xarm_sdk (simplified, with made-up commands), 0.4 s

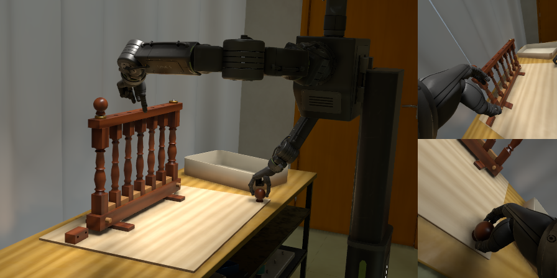R 366 -340 41, -1 0 -100, 100 2 -1, 42, tips 12 11 105, 20 66 105, 5 66 105, -8 34 55, -18 33 50. L 495 361 455, -1 -40 -92, -77 59 -24, 58, tips 13 -4 105, 20 -74 105, 6 -75 105, -9 -34 55, -18 -33 50. Base. Camera -314 1681 658, 40 -90 -19, -91 -42 4
right.set_servo_cartesian([366.3, -339.8, 41.4, -179.7, 0.1, 90.9])
right.set_gripper_position(443)
right.move_thumb(12.5, 11.0, 104.7)
right.move_index(19.8, 65.6, 105.3)
right.move_middle(5.0, 65.6, 105.4)
right.move_ring(-8.3, 34.1, 55.3)
right.move_little(-17.9, 33.0, 49.9)
left.set_servo_cartesian([495.2, 361.3, 455.3, -165.1, -18.2, -132.0])
left.set_gripper_position(613)
left.move_thumb(12.6, -3.9, 104.7)
left.move_index(20.0, -74.4, 105.1)
left.move_middle(5.9, -74.9, 105.4)
left.move_ring(-8.7, -33.6, 55.3)
left.move_little(-17.7, -32.6, 50.1)
base.move(0.0, 0.0, 0.0)

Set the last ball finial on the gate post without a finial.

right.set_servo_cartesian([366.3, -339.9, 41.5, -179.7, 0.1, 90.9])
right.set_gripper_position(252)
right.move_thumb(13.5, 25.5, 102.3)
right.move_index(19.4, 59.4, 104.4)
right.move_middle(5.0, 59.4, 103.5)
right.move_ring(-8.3, 34.1, 52.3)
right.move_little(-17.9, 33.0, 47.9)
left.set_servo_cartesian([495.0, 361.2, 455.3, -165.1, -18.2, -132.0])
left.set_gripper_position(618)
left.move_thumb(12.6, -3.4, 104.7)
left.move_index(20.0, -74.6, 105.1)
left.move_middle(5.8, -75.0, 105.4)
left.move_ring(-8.7, -33.5, 55.3)
left.move_little(-18.2, -32.7, 50.3)
base.move(0.0, -0.1, 0.0)
